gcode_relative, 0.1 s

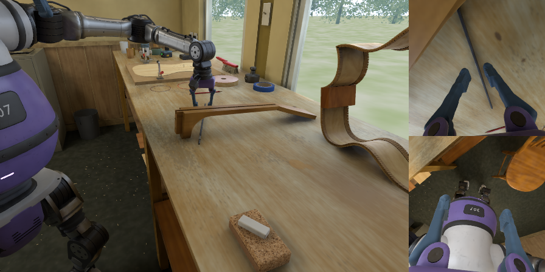R 307 24 1241, 0 0 -100, 0 -100 0, 100. L 482 487 911, 1 0 -100, -95 -31 -1, 28. Camera 833 -307 1249, -35 82 -46, 92 40 1

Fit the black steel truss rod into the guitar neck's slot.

T2 G91 G1 X-0.3 Y0.1 Z-5.8 A0.1 B0.1 C0.6 S27.9
